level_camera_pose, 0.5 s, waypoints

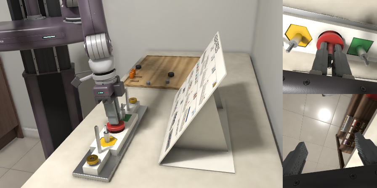R -490 154 744, 0 100 0, 98 0 22, 94. L -103 396 682, 10 99 -3, 26 0 97, 15. Base. Camera 465, -2 42 91, 100 6 0
R377539436500600500598500522094 L474599420510599497526500597015 B500500500

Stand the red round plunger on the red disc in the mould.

R378539436500600500598500522094 L474600421510599497525500597000
